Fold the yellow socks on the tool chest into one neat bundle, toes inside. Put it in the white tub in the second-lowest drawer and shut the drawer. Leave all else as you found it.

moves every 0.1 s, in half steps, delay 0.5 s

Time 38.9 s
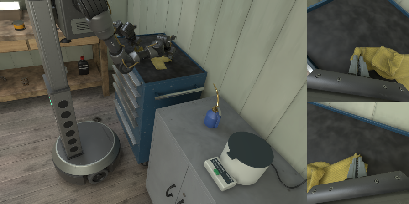C540 R549682595535579550587492452003e473657521 L490678617531581550585500448005e415648642

L547536478505504496500
L537536483
L526530488502502497520
L514516492
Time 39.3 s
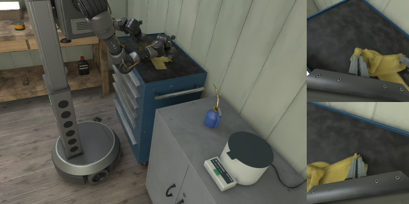C540 R550682595535579550587492452003e473657521 L501669612534578553584500446005e427643636

hold
hold
hold
hold
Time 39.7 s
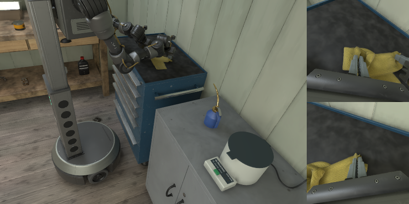C540 R550682595535579550587492452003e473657521 L510675608537575555583500444005e433640631

L501500498
L511502493
L520504487
L532504480
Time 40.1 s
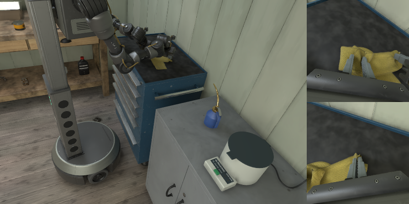C540 R550682595535579550587492452003e473657521 L511677607538575555583500444025e434639630

L535502475
L534490476
L525476483
L503450499
L475436517
